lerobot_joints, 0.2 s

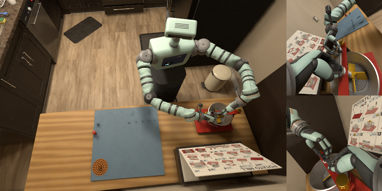R joints 82 25 -53 66 123 -44 44, 580 141 217, -42 81 -40, 89 45 0, 0, tips 13 31 105, 13 48 105, 5 37 62. L joints 84 61 -49 77 133 -91 -3, 587 204 226, -1 0 -100, -43 90 0, 19, tips 13 -24 104, 18 -56 105, 3 -55 105. Torso joints 230. Base. Camera 791 -400 1207, -42 9 -90, 24 97 -1
{"right_j1.pos": 82.2, "right_j2.pos": 25.0, "right_j3.pos": -52.8, "right_j4.pos": 66.1, "right_j5.pos": 122.8, "right_j6.pos": -44.5, "right_j7.pos": 44.0, "right_grip.pos": 0, "right_thumb_x.pos": 13.0, "right_thumb_y.pos": 30.6, "right_thumb_z.pos": 104.7, "right_index_x.pos": 13.3, "right_index_y.pos": 48.3, "right_index_z.pos": 105.3, "right_middle_x.pos": 5.3, "right_middle_y.pos": 36.7, "right_middle_z.pos": 62.1, "left_j1.pos": 83.7, "left_j2.pos": 61.2, "left_j3.pos": -49.0, "left_j4.pos": 77.3, "left_j5.pos": 132.8, "left_j6.pos": -91.4, "left_j7.pos": -2.6, "left_grip.pos": 24, "left_thumb_x.pos": 12.6, "left_thumb_y.pos": -23.8, "left_thumb_z.pos": 104.1, "left_index_x.pos": 18.1, "left_index_y.pos": -56.4, "left_index_z.pos": 105.3, "left_middle_x.pos": 3.2, "left_middle_y.pos": -55.0, "left_middle_z.pos": 105.3, "t1.pos": 229.8, "forward.pos": 0.0, "left.pos": 0.0, "turn_left.pos": 0.0}

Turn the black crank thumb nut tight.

{"right_j1.pos": 82.2, "right_j2.pos": 25.0, "right_j3.pos": -52.7, "right_j4.pos": 66.1, "right_j5.pos": 122.8, "right_j6.pos": -44.5, "right_j7.pos": 44.0, "right_grip.pos": 0, "right_thumb_x.pos": 12.9, "right_thumb_y.pos": 30.8, "right_thumb_z.pos": 103.8, "right_index_x.pos": 13.5, "right_index_y.pos": 48.0, "right_index_z.pos": 104.9, "right_middle_x.pos": 5.3, "right_middle_y.pos": 36.6, "right_middle_z.pos": 62.1, "left_j1.pos": 87.2, "left_j2.pos": 53.1, "left_j3.pos": -47.9, "left_j4.pos": 60.8, "left_j5.pos": 149.5, "left_j6.pos": -111.9, "left_j7.pos": -22.2, "left_grip.pos": 5, "left_thumb_x.pos": 11.7, "left_thumb_y.pos": -25.9, "left_thumb_z.pos": 103.1, "left_index_x.pos": 18.0, "left_index_y.pos": -54.3, "left_index_z.pos": 104.4, "left_middle_x.pos": 3.2, "left_middle_y.pos": -53.9, "left_middle_z.pos": 104.9, "t1.pos": 229.9, "forward.pos": 0.0, "left.pos": 0.0, "turn_left.pos": 0.0}
